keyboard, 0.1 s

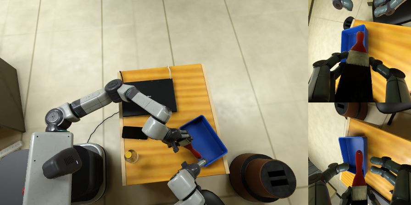R 188 908 27, 41 86 31, -75 51 -41, 44, tips 0 -31 129, 12 30 130, -12 30 131. L 136 910 132, 60 79 -10, -75 52 -41, 37, tips 0 28 144, 12 -33 147, -12 -19 144. Camera 1089, 0 94 35, 100 0 0

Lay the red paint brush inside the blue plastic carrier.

R> a4 r8 s18 L> d4 f3 w2 k1 j1 x15
